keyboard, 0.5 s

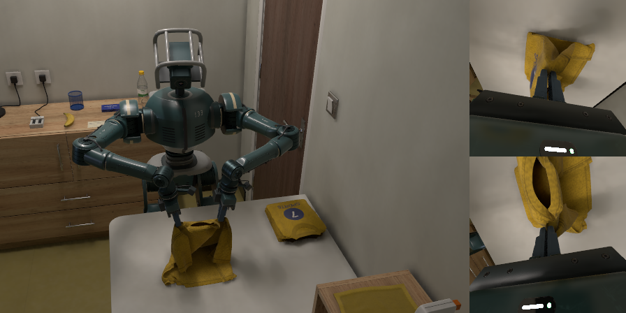R -173 1117 1384, 21 98 4, 23 -1 -97, 2. L -17 1120 1423, -19 98 -4, 24 0 -97, 5. Base. Camera 2077, 2 51 86, 100 -3 0

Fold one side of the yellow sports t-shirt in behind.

R> a1 r2 w2 x2 L> a1 r1 w2 z2
